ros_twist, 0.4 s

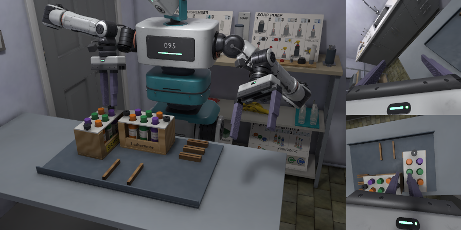R 417 -143 1032, 29 9 -95, -24 -96 -16, 30. L 526 374 1054, 82 0 -57, -37 -76 -53, 128. Base. Camera 1412 439 1541, -85 -29 -45, -31 95 -2

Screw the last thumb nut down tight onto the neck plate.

right_twist: {linear: {x: 0.108, y: -0.102, z: 0.043}, angular: {x: 0.18, y: -0.64, z: 0.06}}
right_gripper: {position: 0.030}
left_twist: {linear: {x: 0.000, y: 0.000, z: 0.000}, angular: {x: 0.00, y: 0.00, z: 0.00}}
left_gripper: {position: 0.128}
cmd_vel: {linear: {x: 0.000, y: 0.000}, angular: {z: 0.000}}
